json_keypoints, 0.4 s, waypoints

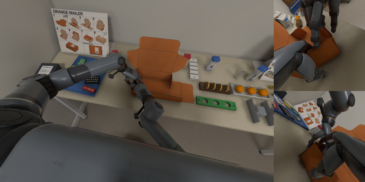R 456 80 63, 48 17 -86, 66 58 48, 55, tips 17 2 123, 29 103 122, 6 44 75, -13 40 66. L 527 133 24, 0 0 -100, -4 100 0, 31, tips 16 -24 123, 26 -71 125, 6 -71 125, -15 -71 121. Base. Camera 111 15 672, 49 10 -87, 21 -98 0
{"right": {"points": [398.5, 60.5, 166.4, 431.8, 58.4, 45.2, 481.0, 102.2, 81.2], "thumb": [16.7, 1.9, 123.5], "index": [28.9, 103.5, 121.7], "middle": [5.6, 43.7, 74.9], "ring": [-13.1, 40.0, 66.2]}, "left": {"points": [527.0, 133.4, 143.5, 526.3, 158.4, 23.5, 528.4, 107.9, 23.6], "thumb": [16.3, -24.1, 123.4], "index": [25.7, -70.9, 124.6], "middle": [5.6, -71.4, 124.7], "ring": [-14.7, -71.0, 120.8]}, "base": [0.0, 0.0, 0.000]}

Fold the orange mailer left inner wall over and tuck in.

{"right": {"points": [403.8, 58.4, 145.9, 435.3, 53.0, 26.4, 476.9, 89.1, 50.9], "thumb": [16.8, 2.9, 123.5], "index": [24.0, 57.3, 120.5], "middle": [5.6, 43.7, 75.0], "ring": [-13.3, 40.2, 65.6]}, "left": {"points": [529.7, 133.1, 142.1, 528.7, 157.0, 22.1, 530.6, 109.0, 22.1], "thumb": [16.4, -23.9, 123.5], "index": [25.7, -68.7, 124.7], "middle": [5.6, -68.5, 124.8], "ring": [-15.0, -69.8, 120.8]}}
